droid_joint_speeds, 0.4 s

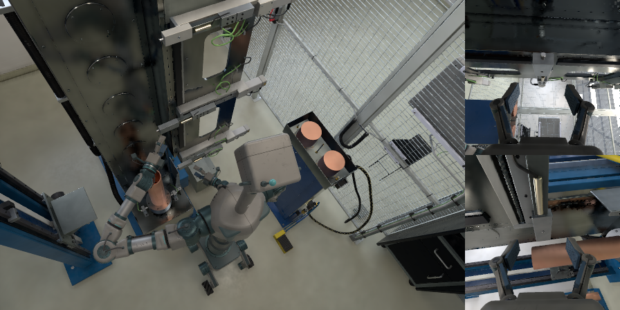R joints -1 18 -46 80 -126 -23 -124, 439 -36 852, 88 46 -9, -11 0 -99, 83. L joints 74 77 -62 137 -124 15 -49, 444 141 1412, 64 -77 0, 0 0 100, 81. Torso joints 533. Base. Camera -215 358 2748, 30 -32 -90, -52 -85 13

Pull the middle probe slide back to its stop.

[0.01, 0.00, -0.01, -0.01, 0.00, -0.01, 0.01, 0.14, 0.02, -0.32, -0.04, -0.15, -0.28, 0.16, 0.18, 0.23, 0.002, 0.000, 0.000, 0.000]
